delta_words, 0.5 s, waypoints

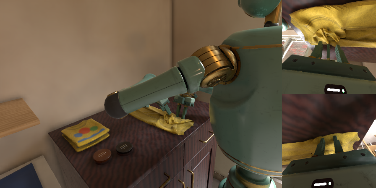R 204 469 851, -26 93 -27, 70 -1 -72, 27. L 115 409 815, 43 87 23, -46 -1 89, 44. Base. Camera 487, -2 35 94, 100 6 0

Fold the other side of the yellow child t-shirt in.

R down 1 tipaway 0 L right 2 up 7 away 9 tipnear 2 cw 5 tipleft 3 B500500500
